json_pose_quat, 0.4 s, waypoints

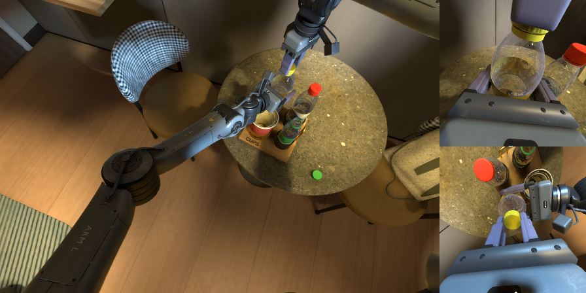R 622 -296 1065, -1 1 -100, -51 86 1, 33. L 627 -307 957, 53 -79 -31, -83 -55 0, 76. Base. Camera 216 -10 1541, 36 -6 -93, -17 -99 0
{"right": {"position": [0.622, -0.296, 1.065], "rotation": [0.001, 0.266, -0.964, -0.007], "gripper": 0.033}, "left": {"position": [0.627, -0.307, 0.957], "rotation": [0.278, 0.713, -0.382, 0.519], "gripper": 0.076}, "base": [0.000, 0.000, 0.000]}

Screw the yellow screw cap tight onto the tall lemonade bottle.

{"right": {"position": [0.620, -0.296, 1.063], "rotation": [-0.001, 0.250, -0.968, -0.011], "gripper": 0.000}, "left": {"position": [0.627, -0.306, 0.956], "rotation": [0.272, 0.716, -0.376, 0.521], "gripper": 0.075}}
